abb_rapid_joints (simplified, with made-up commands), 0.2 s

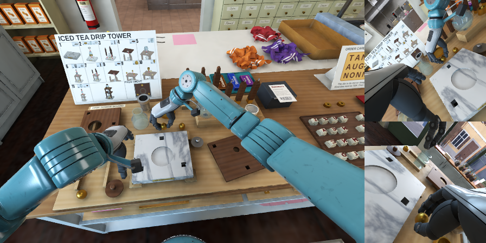R joints 62 0 -44 53 67 -74 -60, 555 29 810, 0 3 -100, -1 100 3, 19, tips 15 29 124, 24 62 125, 6 63 125. L joints 40 30 -49 143 16 -115 62, 389 130 905, 0 0 -100, -100 0 0, 96, tips 15 12 123, 23 -106 124, 6 -106 125. Torso joints 270. Base. Camera 159 -7 1319, 63 -6 -78, -10 -100 0
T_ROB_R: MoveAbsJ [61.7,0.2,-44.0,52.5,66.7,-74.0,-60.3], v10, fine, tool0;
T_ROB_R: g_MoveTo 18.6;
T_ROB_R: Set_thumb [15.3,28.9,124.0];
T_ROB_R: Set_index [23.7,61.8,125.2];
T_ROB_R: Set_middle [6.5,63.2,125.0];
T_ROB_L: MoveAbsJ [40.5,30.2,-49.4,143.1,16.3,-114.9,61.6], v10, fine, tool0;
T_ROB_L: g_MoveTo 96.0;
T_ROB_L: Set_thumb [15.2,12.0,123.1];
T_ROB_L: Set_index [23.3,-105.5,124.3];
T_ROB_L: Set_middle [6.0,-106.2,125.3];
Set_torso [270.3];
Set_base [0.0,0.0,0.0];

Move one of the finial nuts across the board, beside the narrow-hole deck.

T_ROB_R: MoveAbsJ [62.2,3.7,-44.1,61.3,67.8,-78.0,-54.6], v200, fine, tool0;
T_ROB_R: g_MoveTo 4.1;
T_ROB_R: Set_thumb [16.3,40.4,120.6];
T_ROB_R: Set_index [22.7,56.3,124.0];
T_ROB_R: Set_middle [6.2,57.5,122.7];
T_ROB_L: MoveAbsJ [40.5,30.1,-49.4,143.1,16.3,-115.0,61.6], v10, fine, tool0;
